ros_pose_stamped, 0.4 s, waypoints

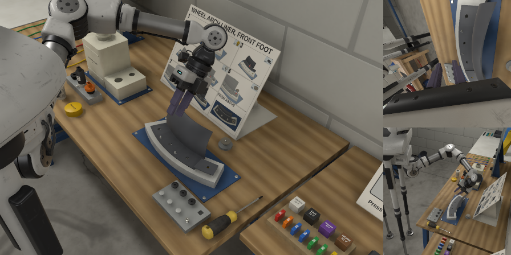R 620 -141 163, -53 24 -81, 75 -31 -58, 25. Base. Camera -82 -561 814, 67 35 -66, 46 -89 0
pose: {position: {x: 0.6197, y: -0.1412, z: 0.1634}, orientation: {x: -0.793, y: -0.527, z: 0.165, w: 0.258}}
gripper: {position: 0.0255}
base: {forward: 0.0000, left: 0.0000, turn_left: 0.000}

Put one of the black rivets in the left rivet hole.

pose: {position: {x: 0.6200, y: -0.1414, z: 0.1631}, orientation: {x: -0.793, y: -0.527, z: 0.164, w: 0.258}}
base: {forward: -0.0770, left: 0.0333, turn_left: 0.000}
